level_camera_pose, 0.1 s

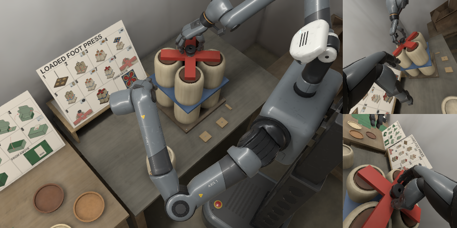R 81 1022 968, 1 100 0, -100 1 -7, 54, tips 17 11 124, 27 82 125, 6 82 125, -13 40 66. L -85 996 688, 5 98 17, -29 17 -94, 96, tips 17 13 122, 29 -106 123, 6 -107 124, -13 -40 66. Base. Camera 1399, 0 84 53, 100 0 0
R520755492501600500400501493054t500500500i500500500m500500500r500500500 L479749422505598517471517406096t500500500i500500500m500500500r500500500 B500500500

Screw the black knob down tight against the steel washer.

R520755492501600501407501462054m500499500
